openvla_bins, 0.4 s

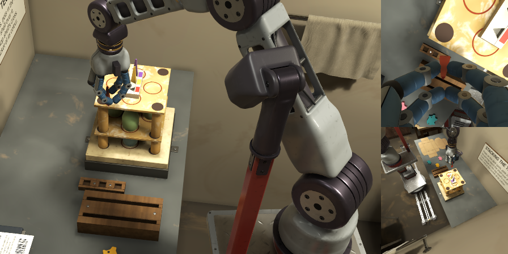R -205 -83 1449, -10 70 71, 89 -25 37, 6, tips 19 -11 147, 18 11 147, -18 7 146, -18 -7 146. Base. Camera 2054, 9 -70 -70

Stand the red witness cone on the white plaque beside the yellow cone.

167 93 160 128 126 127 0 128 128 128 128 128 128 128 128 128 128 128 128 128 128 128
